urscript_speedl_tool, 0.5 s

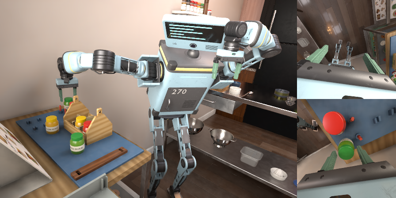R -438 442 1094, 0 100 0, -84 0 -55, 64. L 377 198 910, 0 100 0, -96 0 -26, 110. Base. Camera 529, 3 35 94, 100 -8 0

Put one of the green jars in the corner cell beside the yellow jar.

speedl(in_tool([0.000, 0.000, 0.000, 0.00, 0.00, 0.00]), a=5) # right
rq_move(175) # right
speedl(in_tool([0.000, 0.000, 0.000, 0.00, 0.00, 0.00]), a=5) # left
rq_move(0) # left
set_base([0.000, 0.000, 0.000])
